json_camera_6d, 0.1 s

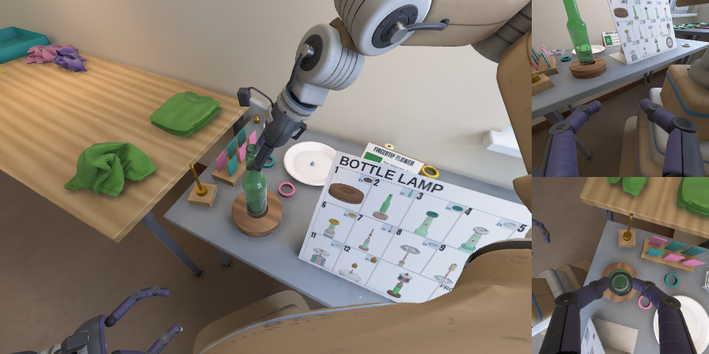R -26 -40 448, -46 48 75, 20 -76 61, 24, tips 0 -21 145, 0 20 146. L -197 269 416, 80 -16 57, 52 67 -53, 55, tips 0 36 146, 0 -36 147. Base. Head -21 51. Camera 570, 0 -63 -78
{"right": {"position": [-0.026, -0.040, 0.448], "rotation": [-0.866, -0.432, -0.252, 0.202, -0.763, 0.613], "gripper": 0.024, "thumb": [0.000, -0.021, 0.145], "index": [0.000, 0.020, 0.146]}, "left": {"position": [-0.197, 0.269, 0.416], "rotation": [0.297, -0.724, -0.623, 0.515, 0.671, -0.533], "gripper": 0.055, "thumb": [0.000, 0.036, 0.146], "index": [0.000, -0.036, 0.147]}, "base": [0.000, 0.000, 0.000], "head": [-0.374, 0.891]}

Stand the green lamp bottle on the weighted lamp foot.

{"right": {"position": [-0.026, -0.034, 0.454], "rotation": [-0.866, -0.432, -0.253, 0.202, -0.764, 0.613], "gripper": 0.010, "thumb": [0.000, 0.011, 0.129], "index": [0.000, -0.026, 0.116]}, "left": {"position": [-0.197, 0.269, 0.416], "rotation": [0.297, -0.724, -0.623, 0.515, 0.671, -0.533], "gripper": 0.055, "thumb": [0.000, 0.036, 0.146], "index": [0.000, -0.036, 0.147]}, "base": [0.000, 0.000, 0.000], "head": [-0.374, 0.891]}
